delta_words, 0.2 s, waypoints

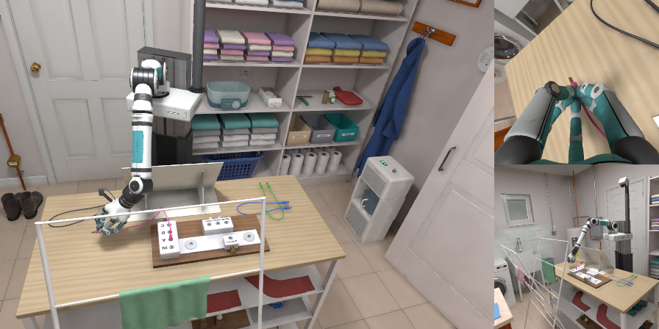R -453 1024 919, -59 78 -22, 73 63 26, 9, tips 0 -11 145, 10 -3 145, 10 9 146, -9 9 146, -10 -4 145. Base. Camera 1096, 7 57 82, 99 -12 0

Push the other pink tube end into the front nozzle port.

R left 1 up 6 tipaway 0 close 9t500502499i496502497m494496497r506495496l504501497 B500500500
